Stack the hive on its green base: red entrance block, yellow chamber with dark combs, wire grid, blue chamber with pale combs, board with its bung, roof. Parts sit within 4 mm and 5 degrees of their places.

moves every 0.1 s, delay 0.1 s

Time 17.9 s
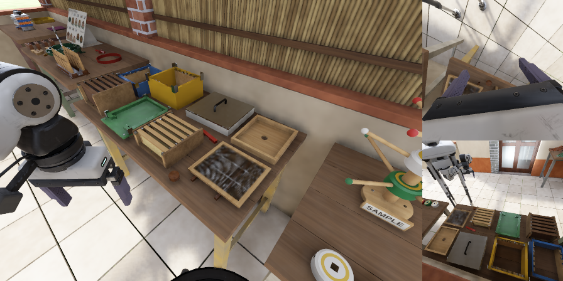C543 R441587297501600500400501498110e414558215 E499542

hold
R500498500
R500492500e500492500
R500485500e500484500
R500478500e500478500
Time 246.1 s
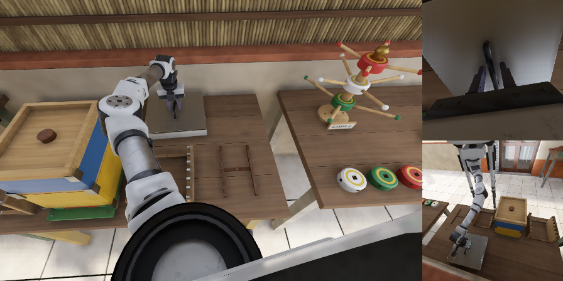C555 R454664410500600500599500511017e445583323 E485554

hold
R500499500
R500496500
R500491500
R500484500
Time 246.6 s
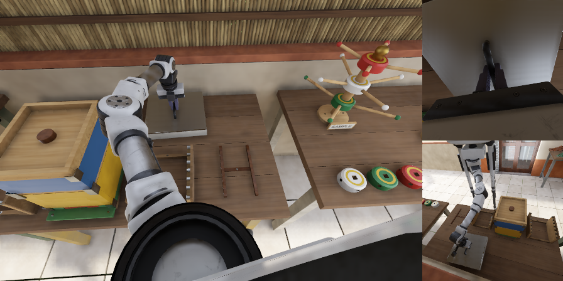C555 R454664410500600500599500511011e444583322 E485554

R500480500
R500483500
R500489500
hold
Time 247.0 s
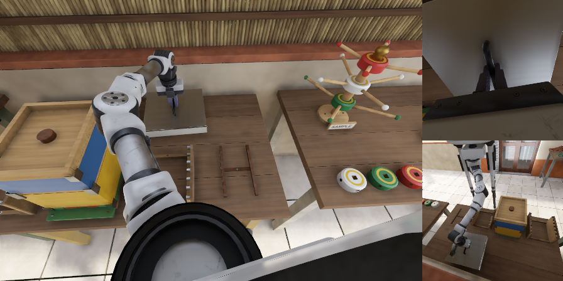C555 R454658410500600500599500511011e443580322 E485554

hold
hold
R499490498500501500500
R497480496500502500500
R494464493501504500500
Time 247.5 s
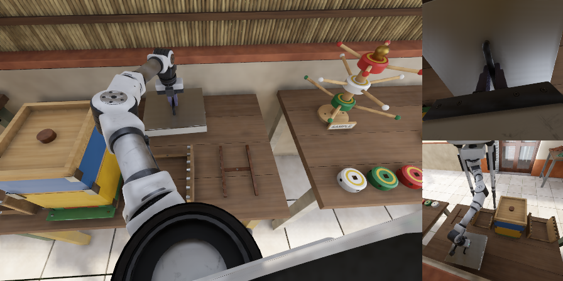C555 R454656409500600500599500510011e442578321 E485554

R493452491501505500500
R491444489500505501500
R491443489500505500500
R491443489500506500500
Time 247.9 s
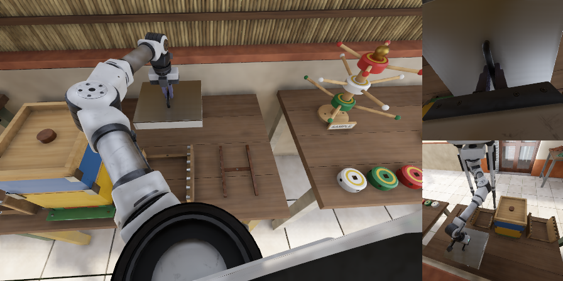C555 R451637406500600500600500503011e436566316 E485554

R491443489500506500500
R491443488500506500500
R491443489500506500500
R491443489500505500500
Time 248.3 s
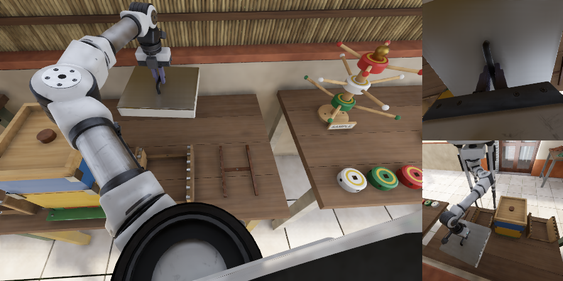C555 R447614401500600500600500494011e433555311 E485554

R492443489500505500500
R490444488500506501500
R489446486500507501500
R484458480501511500500
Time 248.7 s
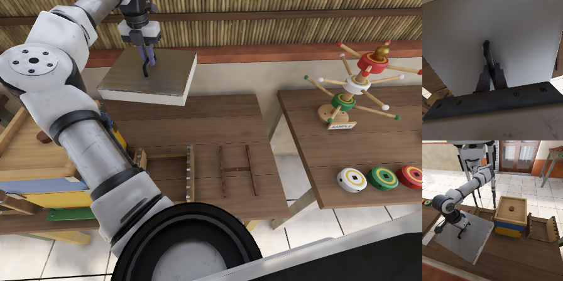C555 R443594397500600500599500487011e433547308 E485554

R478473474501514500500
R472487468500516500500
R471493466499518500500
R470497465499519500500
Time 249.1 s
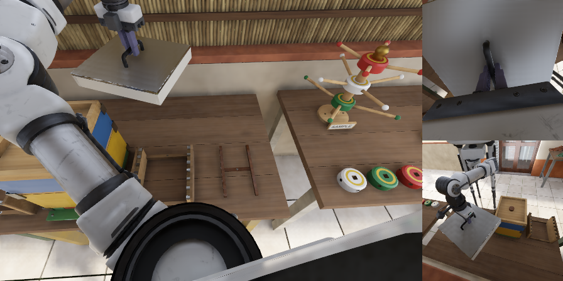C555 R433582386500600501593500464011e425541294 E485554

R471498465500518500500
R471498465500518500500
R471497465499518500500
R471496465499518500500
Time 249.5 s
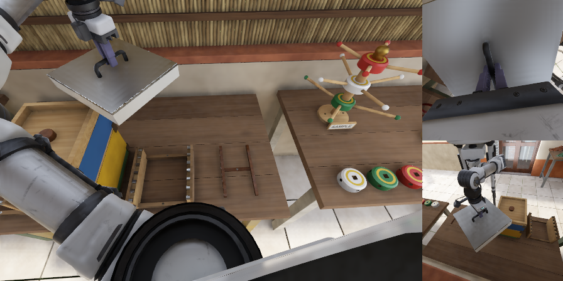C555 R421582371500600500579500439011e417541280 E485554

R471497466500518500500
R470497465500518500500
R470497465500518500500
R471497465500518500500
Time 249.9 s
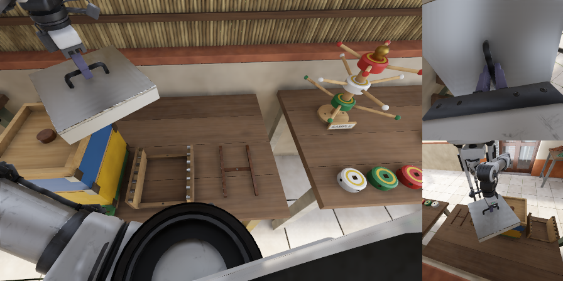C555 R408582357500600500560500420011e411543266 E485554

R471497465500519500500
R471497466499519500500
R471498466499518500500
R471497466500518500500
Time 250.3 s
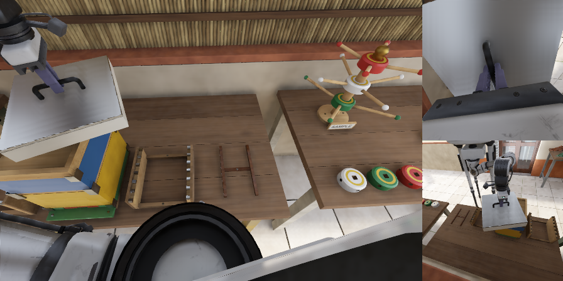C555 R396582343500600500535500406011e408546254 E485554

R471497466500518500500
R475500469500516500500
R480503475500512501500
R488505486500507501500
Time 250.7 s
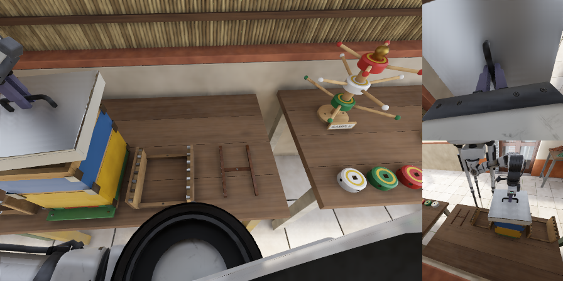C555 R385583329500600500510500401011e406549243 E485554

R495506494
hold
hold
R501497500
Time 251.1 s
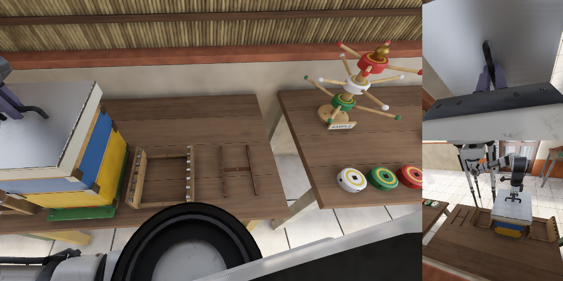C555 R382585327500600500507500400011e406550242 E485554

hold
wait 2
R500504500500501499500
R500510500
R500515500
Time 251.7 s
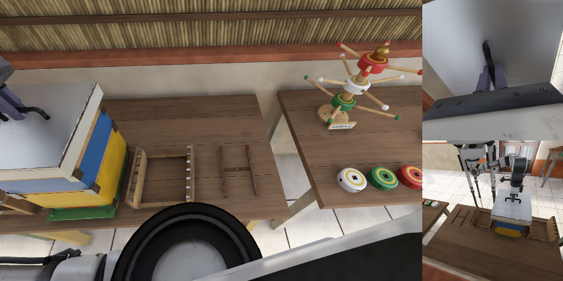C555 R382588327501600500506500400011e406552242 E485554

R500515500
R500514499
R501512499
R501511499
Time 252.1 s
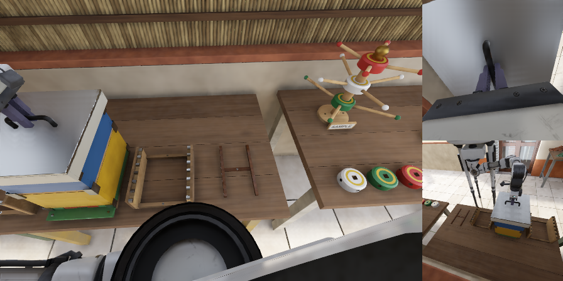C555 R382595327500600500506500400011e405555241 E485554

R501511499500499500500
R500507499
R500503499
hold
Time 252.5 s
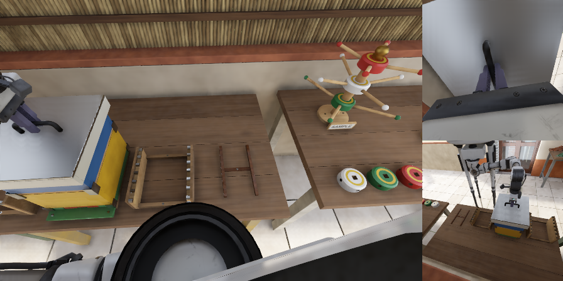C555 R382599327500600500506500400011e404557240 E485554

hold
R500502499500500500518
hold
hold
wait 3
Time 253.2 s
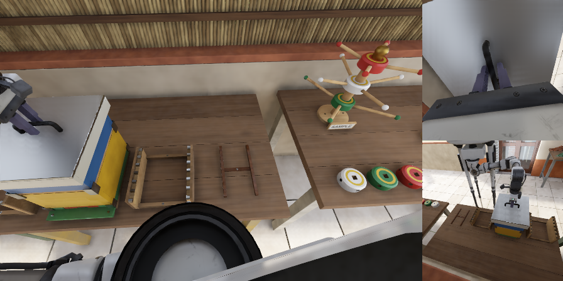C555 R382599327500600500506500400029e404557240 E485554

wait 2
R500496500
R500488500
R502475499
R505461497
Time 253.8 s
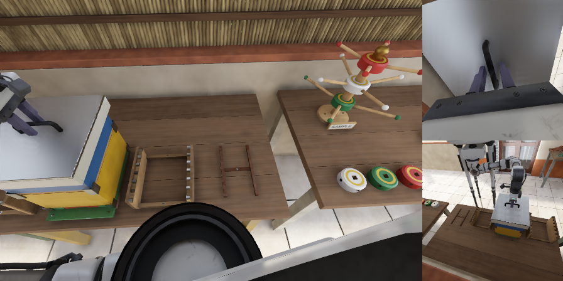C555 R382596327500600500506500400029e405555240 E485554

R512455492
R522459484
R524470482499500500540
R519482486
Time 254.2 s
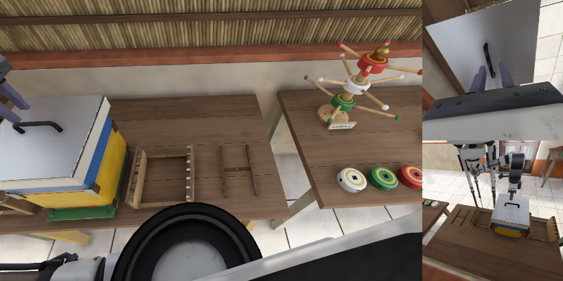C555 R389579322500600500506500400029e408546236 E485555

R511491492
hold
hold
hold
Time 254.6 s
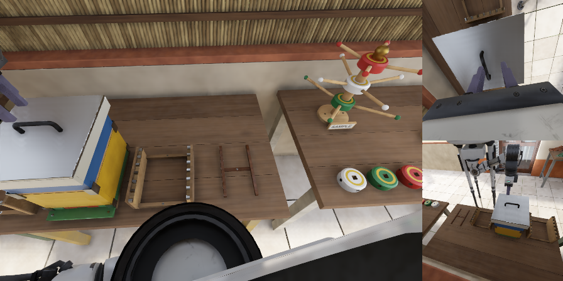C555 R393575319500600500506500400050e408545235 E485554

hold
hold
hold
hold
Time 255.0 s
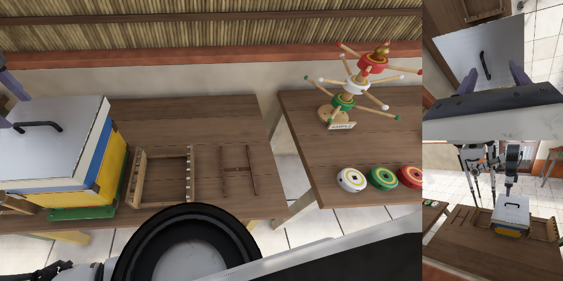C555 R393575319500600500506500400069e408545235 E485554

hold
hold
hold
hold
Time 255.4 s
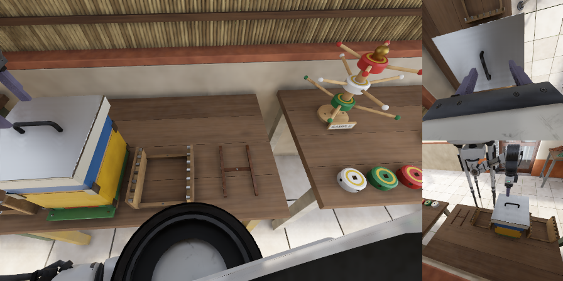C555 R393575319500600500506500400069e408545235 E485554

hold
hold
hold
hold
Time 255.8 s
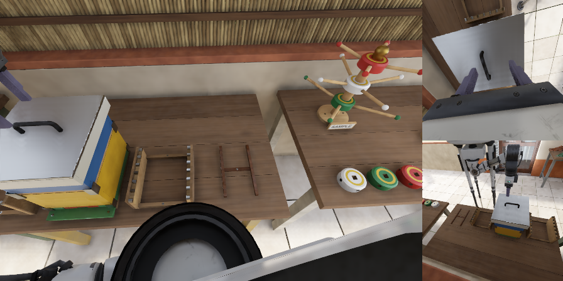C555 R393575319500600500506500400069e408545235 E485554

done
